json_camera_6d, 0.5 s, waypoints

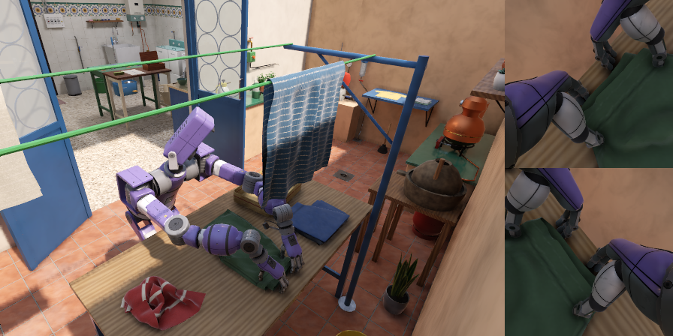R 78 457 1172, -10 85 51, 94 24 -23, 74, tips 14 3 125, 21 91 125, 4 91 125, -13 91 122. L 153 410 1260, -7 83 55, -49 -51 71, 66, tips 15 -7 125, 21 -87 126, 4 -87 125, -13 -87 121. Base. Camera 995, 4 -87 -50
{"right": {"position": [0.078, 0.457, 1.172], "rotation": [0.318, -0.461, 0.829, 0.943, 0.243, -0.226], "gripper": 0.074, "thumb": [0.014, 0.003, 0.125], "index": [0.021, 0.091, 0.125], "middle": [0.004, 0.091, 0.125], "ring": [-0.013, 0.091, 0.122]}, "left": {"position": [0.153, 0.410, 1.260], "rotation": [-0.870, 0.221, -0.441, -0.489, -0.506, 0.711], "gripper": 0.066, "thumb": [0.015, -0.007, 0.125], "index": [0.021, -0.087, 0.126], "middle": [0.004, -0.087, 0.125], "ring": [-0.013, -0.087, 0.121]}, "base": [0.000, 0.000, 0.000]}

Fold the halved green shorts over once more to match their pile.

{"right": {"position": [0.077, 0.461, 1.174], "rotation": [0.318, -0.461, 0.828, 0.943, 0.248, -0.223], "gripper": 0.041, "thumb": [0.016, 0.031, 0.122], "index": [0.020, 0.074, 0.125], "middle": [0.004, 0.082, 0.125], "ring": [-0.013, 0.085, 0.122]}, "left": {"position": [0.153, 0.414, 1.263], "rotation": [-0.869, 0.223, -0.442, -0.491, -0.507, 0.708], "gripper": 0.033, "thumb": [0.016, -0.035, 0.121], "index": [0.020, -0.070, 0.124], "middle": [0.004, -0.078, 0.124], "ring": [-0.013, -0.082, 0.121]}, "base": [0.000, 0.000, 0.000]}
